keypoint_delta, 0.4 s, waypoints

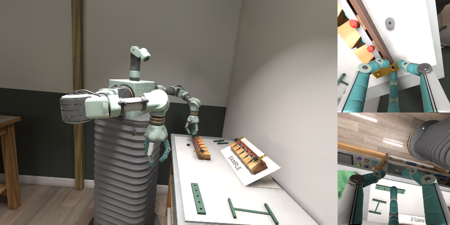R -29 348 696, 0 100 0, 26 0 97, 44, tips 0 -30 147, 26 15 147, -26 15 147. L 229 459 1429, 1 100 0, -100 1 -10, 21, tips 0 18 145, 16 -9 146, -16 -9 146. Base. Camera 547, 2 21 98, 100 -9 0

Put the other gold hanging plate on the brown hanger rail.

R501500500498501495501501504t500500500i500500500m501499500 L488508499513500504485500498t500498499i493502497m506502498 B500500500
